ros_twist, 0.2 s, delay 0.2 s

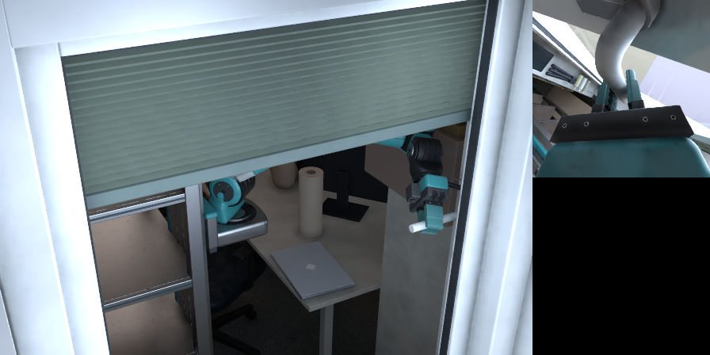R 457 -681 1445, -42 -72 -56, -3 -60 80, 18. Camera -396 -1608 2189, 39 80 -46, 90 -45 -2

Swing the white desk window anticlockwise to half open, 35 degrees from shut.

twist: {linear: {x: -0.018, y: 0.164, z: 0.000}, angular: {x: -0.03, y: 0.02, z: 0.21}}
gripper: {position: 0.000}
